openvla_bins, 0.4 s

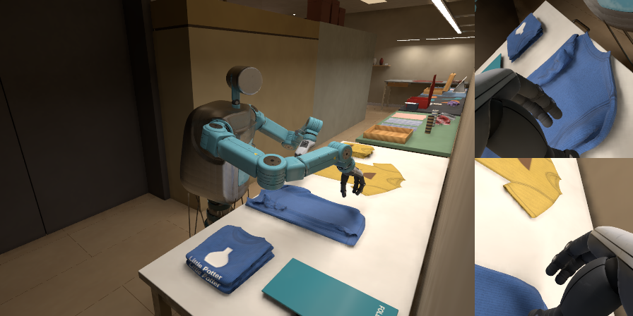R 454 140 1100, 1 94 34, 90 -16 41, 45, tips 15 17 124, 21 77 125, 4 77 125. L 304 49 1325, 1 94 34, 56 -29 77, 42, tips 15 -19 124, 21 -75 126, 4 -76 125. Base. Camera 1413, -1 -94 -34

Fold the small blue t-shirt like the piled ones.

128 128 128 128 128 128 119 128 128 128 128 128 128 128 128 128 102 143 97 128 128 128 74 128 125 128 128 131 128 128 130 128 128 128 128
